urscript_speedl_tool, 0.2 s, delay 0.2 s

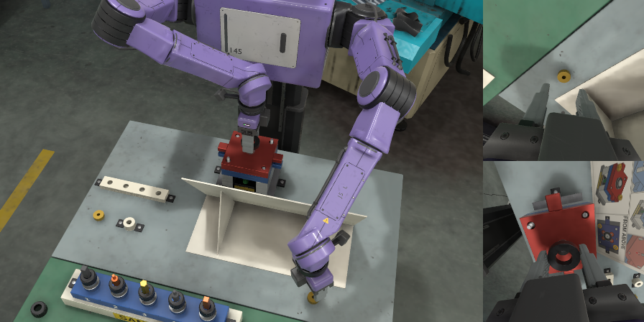R 26 991 907, 0 100 0, -26 0 -97, 51. L 168 1065 518, 14 99 8, -45 -1 90, 46. Base. Camera 1975, 0 77 64, 100 0 0

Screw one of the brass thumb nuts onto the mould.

speedl(in_tool([0.000, 0.000, 0.000, 0.00, 0.00, 0.00]), a=5) # right
rq_move(144) # right
speedl(in_tool([0.001, -0.004, 0.007, 0.00, 0.00, 0.00]), a=5) # left
rq_move(131) # left
set_base([0.000, 0.000, 0.00])
